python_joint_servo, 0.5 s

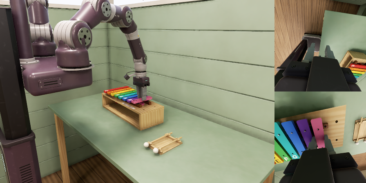R joints -19 53 31 64 -7 33 28, 500 -54 907, 1 -7 -100, -6 -100 6, 29. L joints 72 15 34 121 -1 11 14, 141 445 1015, 0 0 -100, 100 -6 0, 37. Torso joints 843. Base. Camera -252 -908 1298, 61 73 -30, 77 -64 0
right.servo_j([-0.325, 0.930, 0.544, 1.110, -0.118, 0.571, 0.484])
right.gripper.move(0.029)
left.servo_j([1.265, 0.258, 0.590, 2.106, -0.009, 0.186, 0.250])
left.gripper.move(0.037)
torso.move(0.843)
base.move(0.000, 0.000, 0.000)

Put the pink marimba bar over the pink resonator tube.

right.servo_j([-0.328, 0.948, 0.544, 1.099, -0.122, 0.566, 0.489])
right.gripper.move(0.000)
